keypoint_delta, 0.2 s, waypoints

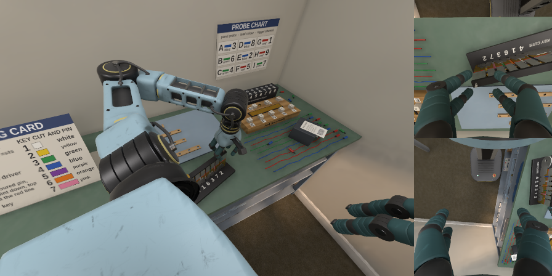R 220 212 0, 0 100 0, -51 0 86, 112, tips 19 -66 131, 19 66 131, -19 66 131, -19 -66 131. L 66 451 349, -3 100 8, -91 0 -41, 36, tips 18 26 131, 19 -26 131, -19 -26 131, -19 26 131. Base. Head 59 47. Camera 618, 0 73 68, 100 0 0

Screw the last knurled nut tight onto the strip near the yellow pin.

L500500516498500483492500511i500500501m500500500r500501500
